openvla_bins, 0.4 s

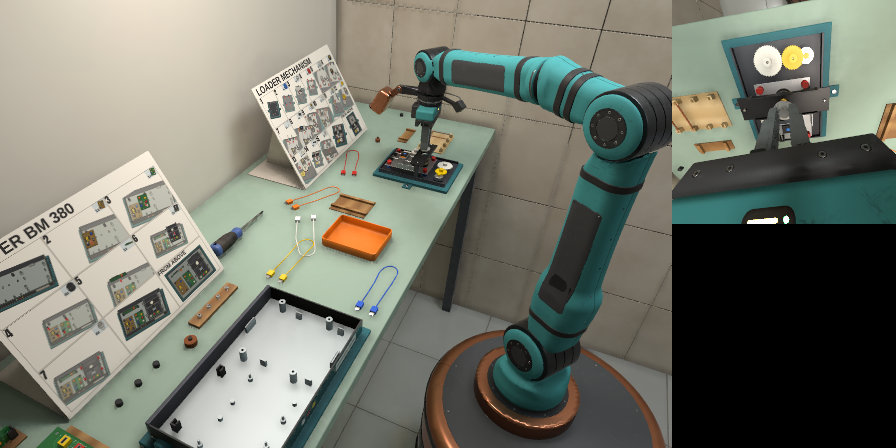R 251 -226 1441, 0 81 59, -37 55 -75, 15. Base. Camera 1613, 0 -81 -59

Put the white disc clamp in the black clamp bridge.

129 128 129 128 128 128 23 128 128 128
